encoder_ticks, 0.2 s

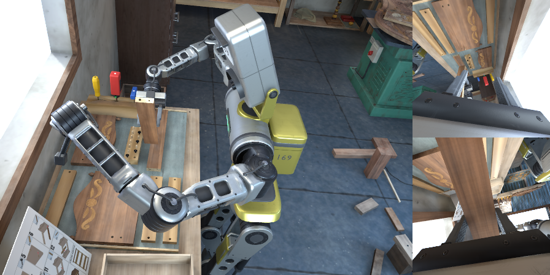R joints 85 78 -101 111 -30 53 -86, 376 -184 261, 1 89 -45, -100 2 2, 60. L joints 102 37 -72 72 -65 89 -74, 533 132 459, 11 -58 -81, 88 -32 35, 60. Torso joints 466. Base. Camera 282 883 1166, -9 -74 -67, -99 2 11
3019,2932,899,3310,1707,2650,1068,60,3210,2474,1227,2865,1310,3061,1211,60,466,0,0,2048

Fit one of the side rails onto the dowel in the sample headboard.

2938,2824,930,3211,1939,2634,878,50,3208,2475,1227,2867,1310,3059,1211,60,466,0,0,2048
